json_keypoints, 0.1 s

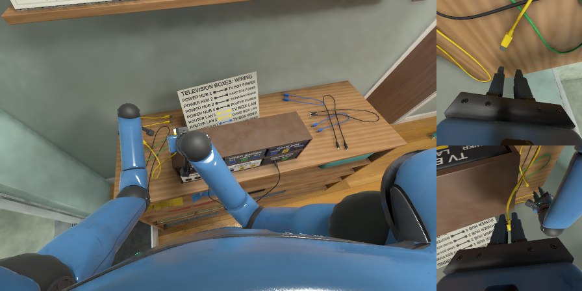R 469 74 228, 62 31 -72, -19 95 24, 13. L 646 319 63, 24 36 -90, -82 57 0, 24. Base. Camera 98 -11 758, 52 -9 -85, -17 -99 0
{"right": {"points": [394.9, 36.5, 314.5, 472.6, 58.1, 224.1, 466.3, 89.4, 232.1]}, "left": {"points": [617.2, 275.7, 171.1, 628.1, 331.2, 63.0, 664.3, 306.4, 62.8]}, "base": [0.0, 0.0, 0.000]}

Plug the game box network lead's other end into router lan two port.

{"right": {"points": [394.6, 36.3, 314.7, 471.1, 64.1, 225.9, 467.3, 83.1, 230.8]}, "left": {"points": [601.1, 256.2, 171.5, 622.4, 308.7, 63.4, 653.8, 277.9, 63.6]}}
